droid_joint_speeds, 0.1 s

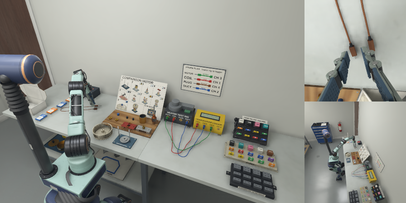R joints -35 56 8 48 -19 80 107, 578 360 60, 10 -20 -98, 89 45 0, 29. Torso joints 284. Base. Camera -458 -625 909, 78 33 -53, 38 -92 0

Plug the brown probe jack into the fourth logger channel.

[0.06, -0.11, -0.02, 0.43, 0.00, -0.32, 0.04, 0.79, 0.000, 0.000, 0.000, 0.00]
